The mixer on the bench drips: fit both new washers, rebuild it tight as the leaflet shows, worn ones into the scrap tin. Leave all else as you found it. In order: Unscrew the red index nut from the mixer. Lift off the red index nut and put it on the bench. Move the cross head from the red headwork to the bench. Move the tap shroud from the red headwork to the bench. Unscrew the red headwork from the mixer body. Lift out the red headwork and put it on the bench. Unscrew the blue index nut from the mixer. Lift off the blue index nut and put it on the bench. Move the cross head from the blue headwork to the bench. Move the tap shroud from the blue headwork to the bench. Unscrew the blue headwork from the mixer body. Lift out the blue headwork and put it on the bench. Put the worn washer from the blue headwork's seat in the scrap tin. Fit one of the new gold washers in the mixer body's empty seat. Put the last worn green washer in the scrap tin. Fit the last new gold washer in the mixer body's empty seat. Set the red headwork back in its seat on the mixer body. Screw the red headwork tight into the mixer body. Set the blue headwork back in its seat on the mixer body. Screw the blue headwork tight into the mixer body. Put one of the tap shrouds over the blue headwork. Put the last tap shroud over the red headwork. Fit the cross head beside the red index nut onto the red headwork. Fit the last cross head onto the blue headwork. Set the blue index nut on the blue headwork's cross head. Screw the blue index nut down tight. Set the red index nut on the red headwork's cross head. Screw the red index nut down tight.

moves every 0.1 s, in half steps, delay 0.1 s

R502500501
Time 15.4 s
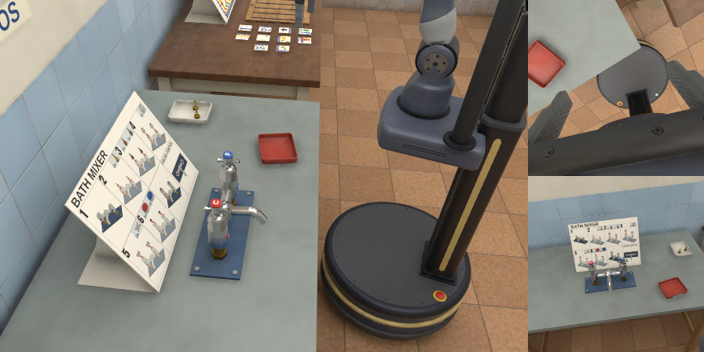C541 R529650603500600500536500593110e605569573

B503503505
B510511517
B519523533
B527533548
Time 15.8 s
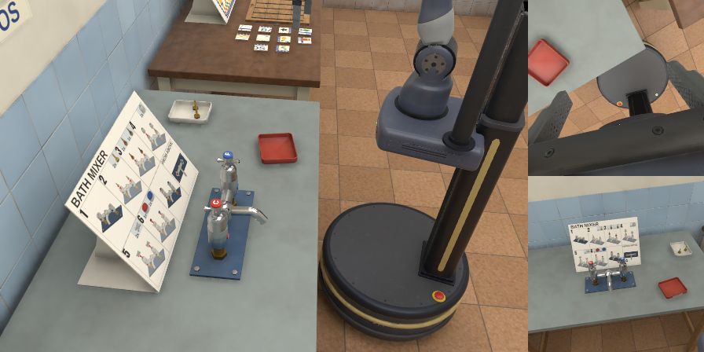C541 R522650595500600499531500595110e599569569

R496500495 B533541558
B537546566
B537547568
B535544565
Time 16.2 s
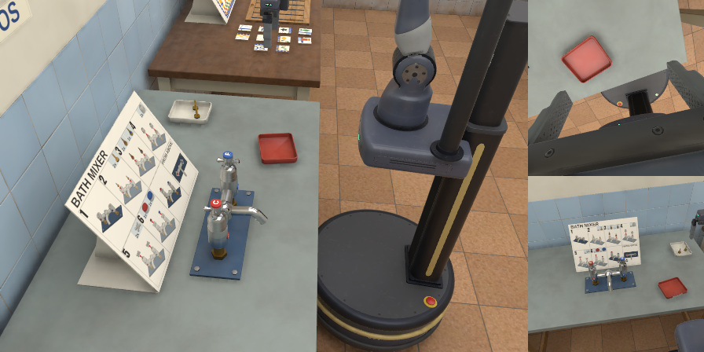C541 R500650564500600500516500599110e583569554

B531539557
B526531546
B517521530
B508509514
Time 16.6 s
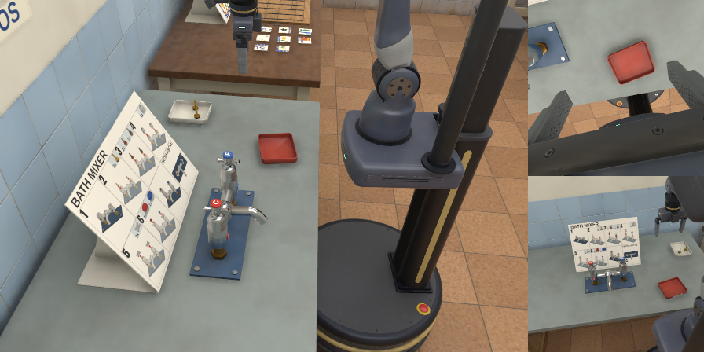C541 R483650530501600500499500600110e565569531

hold
hold
hold
hold
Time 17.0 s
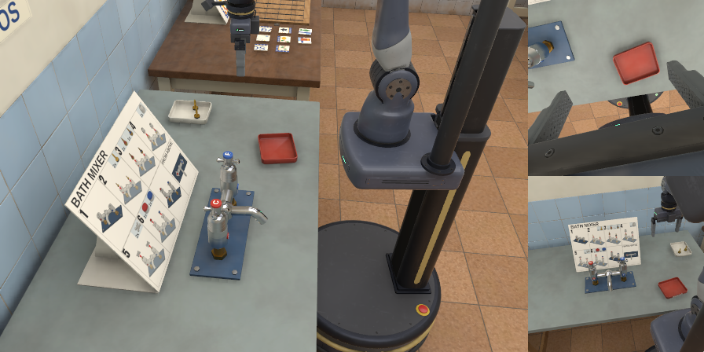C541 R484650530501600500499500600110e565569531

R501500480500502500460
R503500456499502502460
R503500429499502502460
R503502412500504500460
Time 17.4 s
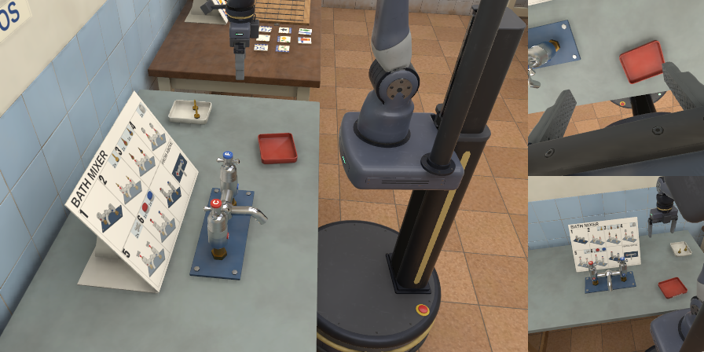C541 R484650521500600500500500600091e565569529

R504504398500504500460
R504502394500504500462
R504502394498504499500
R503502391498504499500
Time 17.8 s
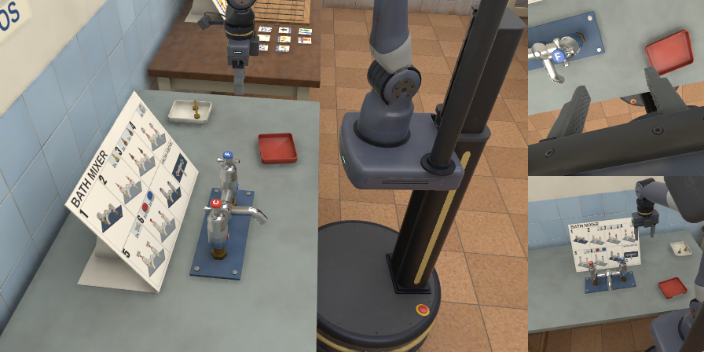C541 R484651498500600501503499600055e562570523

R504502394497504501500
R504502394497504501500
R504506394498506499500
R505510396
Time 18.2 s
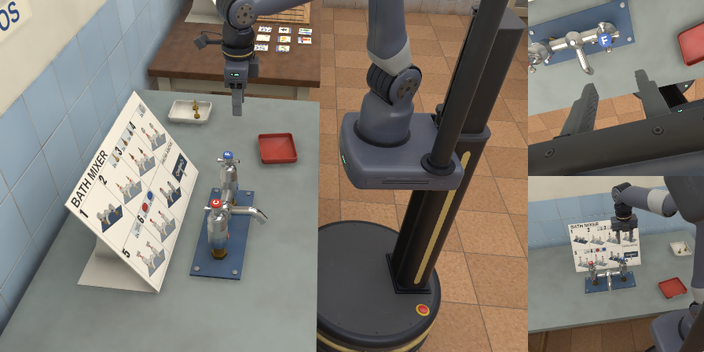C541 R484651477500600500506500600044e558572517

R504512403499504502500
R503510413499504502500
R504508432
R503504456498502499500
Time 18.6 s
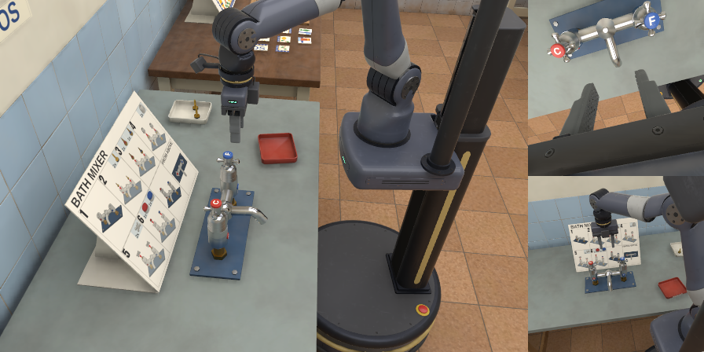C541 R484654455500600501509499600044e551577505

R501500480
hold
R502498501
hold
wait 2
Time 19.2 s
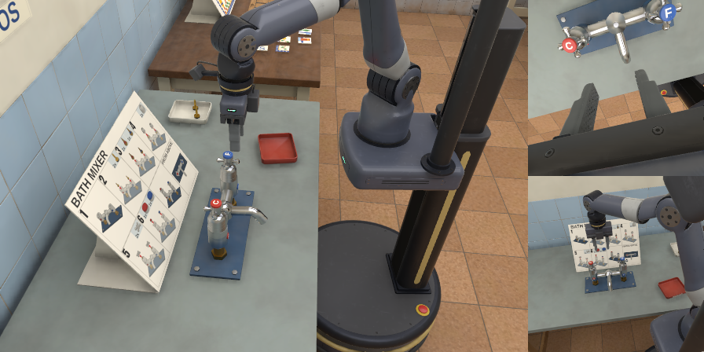C541 R484655452500600500510500600044e550578503

R502498505
R502496505
hold
hold
hold
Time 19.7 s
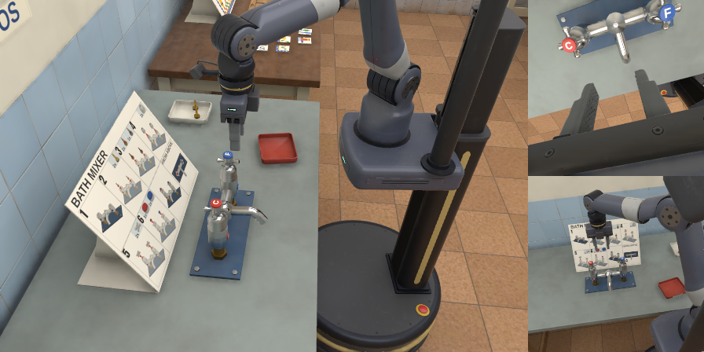C541 R485654453500600500510500600044e550578504

R497494496500522500496
R493494487500546500500
R485512476500572500500
R481532467500592500500
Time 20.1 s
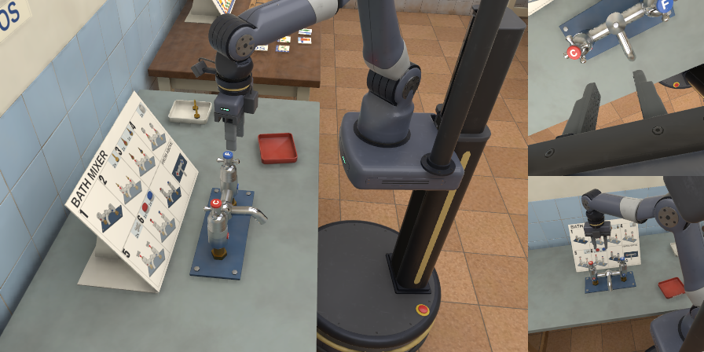C541 R483655450500600500540500592040e548580501

R478546464500606500500
R477550466499612502500
R478554468499616502500
R480556469497616501500
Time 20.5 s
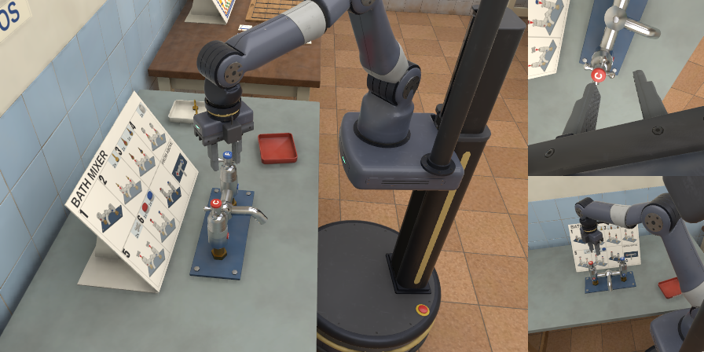C541 R478664443500600501590500543040e543585496

R482556470497612501500
R484550474499602502500
R490538484500578500500
R496526491500552500500
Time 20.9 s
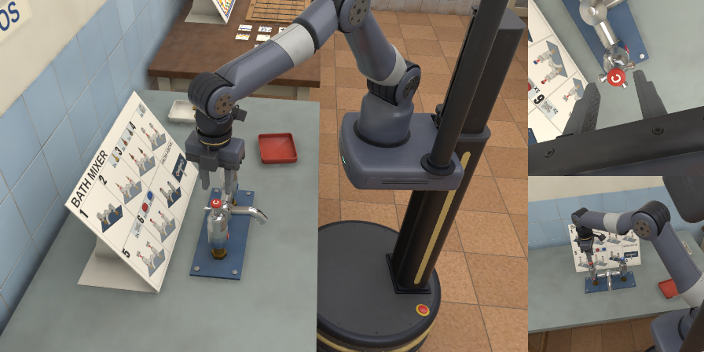C541 R474677436500600500592500462040e536594489

R499512497499528502500
R502502501
hold
hold
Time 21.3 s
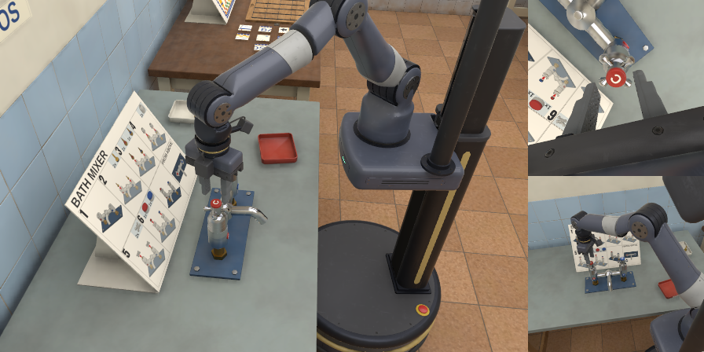C541 R474679436500600500587500451040e536594488

R500514500
R500528500
R500532500
R501524503
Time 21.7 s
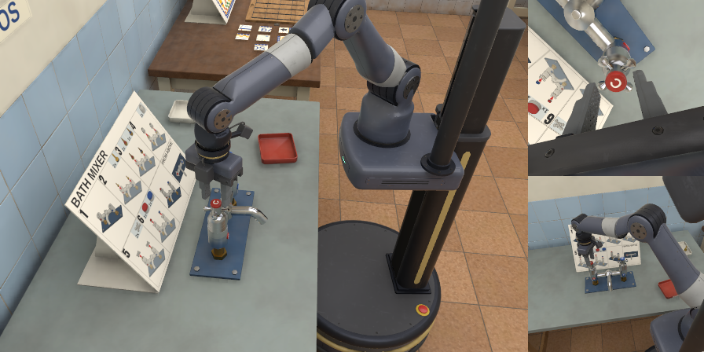C541 R473684435500600500587500451040e534596487

R501514503
hold
hold
R502498501500500500460
hold
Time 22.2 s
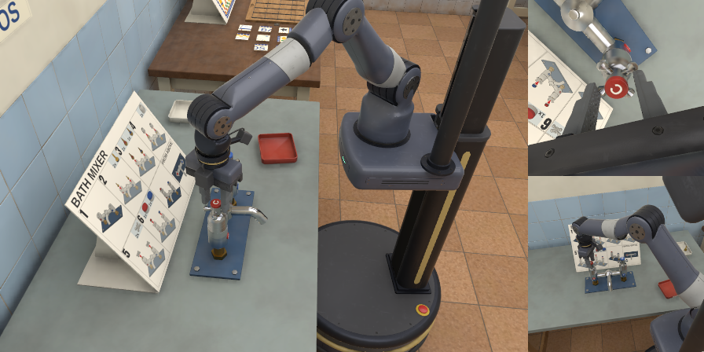C541 R473686435500600500587500451040e534596487

hold
hold
hold
hold
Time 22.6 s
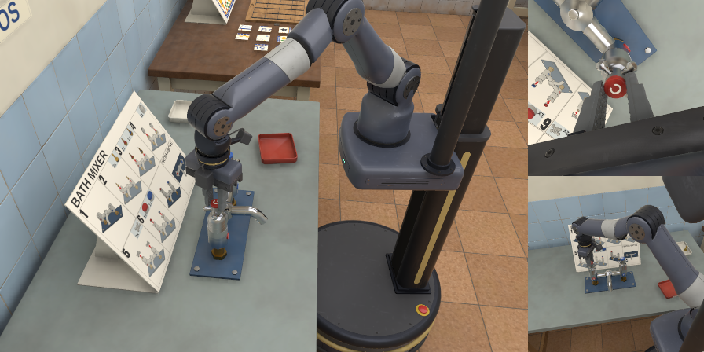C541 R473686435500600500587500451023e534597487

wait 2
R503498504500472500500
R501498503500442500500
R501498503500418500500
R501498503500402500500
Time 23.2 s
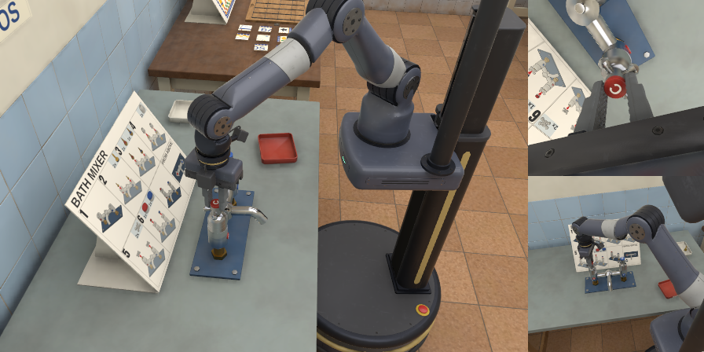C541 R473686435500600500597500477023e534596487

R501498503500394500500
R501498503500392500500
R501498503500392500500
R501498503500394500500
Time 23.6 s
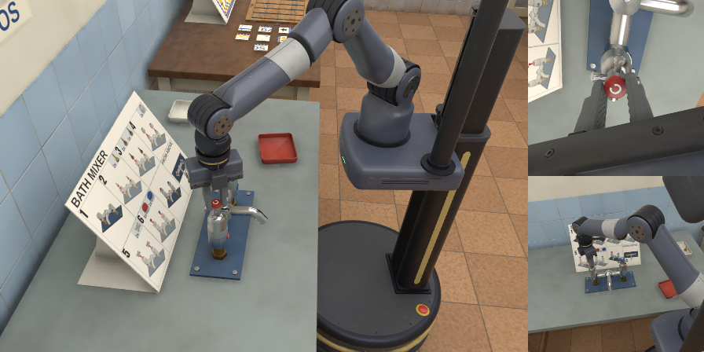C541 R473686435500600500585500553023e534596487

R501498503500394500500
R501498503502392501500
R501498503502392501500
R501498503500394500500
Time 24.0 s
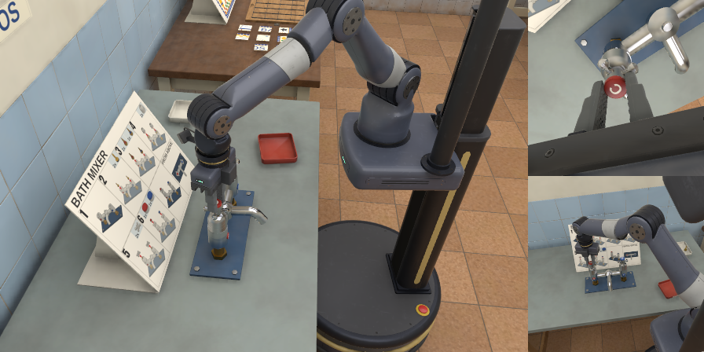C541 R474686435500600500521500598023e534596487

R501498503500394500500
R501498503502392501500
R501498503502392501500
R501498503500392500500
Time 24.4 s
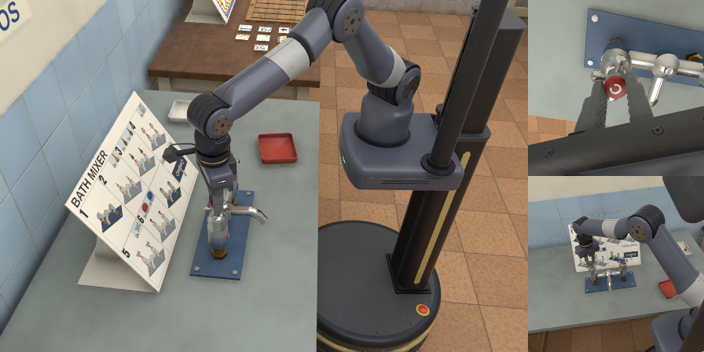C541 R474686435500600500453500588023e534596487

R501498503499392502500
R502498501501392503500
R502498501502394501500
R502498501500398500500
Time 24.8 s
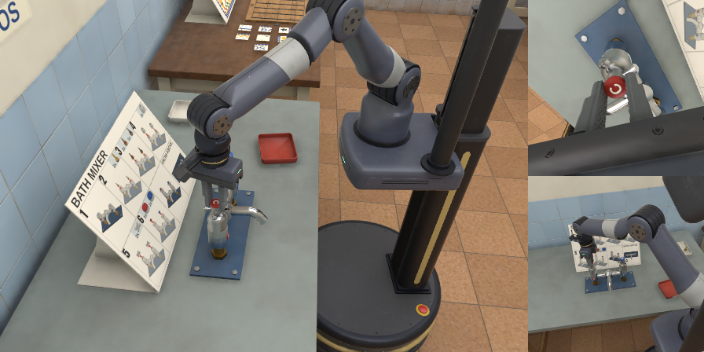C541 R473685435500600500404500527023e534596487

R502498501499412502500
R502498501499428502500
R502498501500458500500
hold
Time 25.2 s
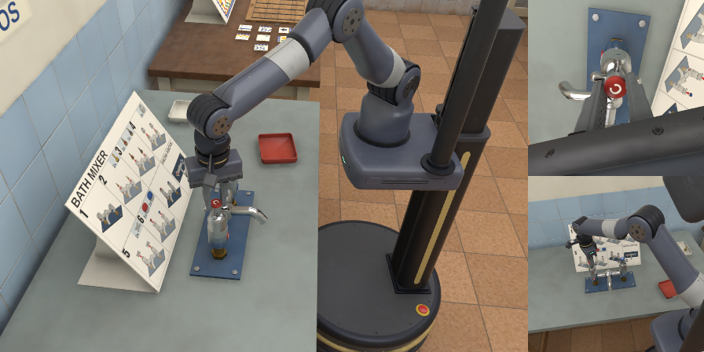C541 R473685435500600500407500463023e534596487

hold
hold
R502498501500500500513
hold
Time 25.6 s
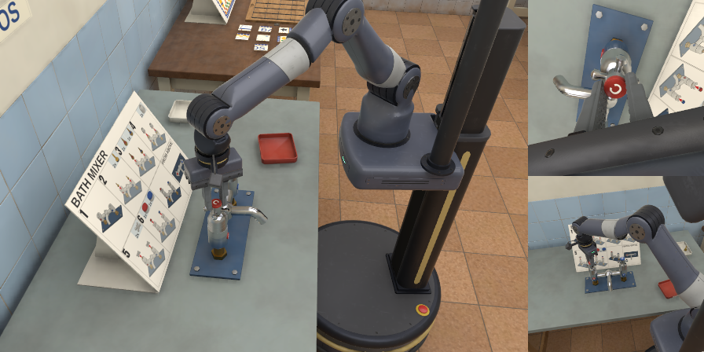C541 R473685435500600500410500457023e534597487

hold
hold
R501498503500520500500
R501498503499554502500
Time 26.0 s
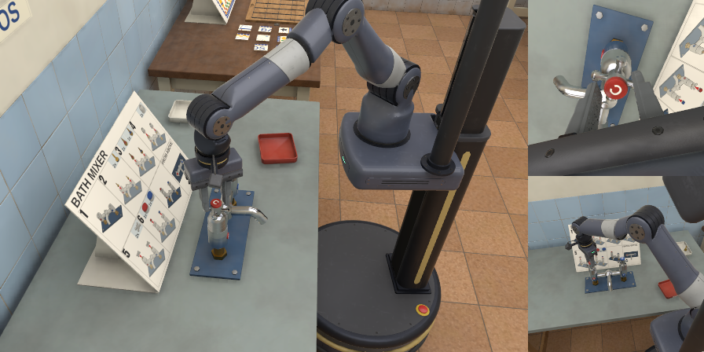C541 R473685435500600500408501462036e534597486

R501498503499584502500
R503498504500604500500
R501498503498614499500
R502498501498616499500
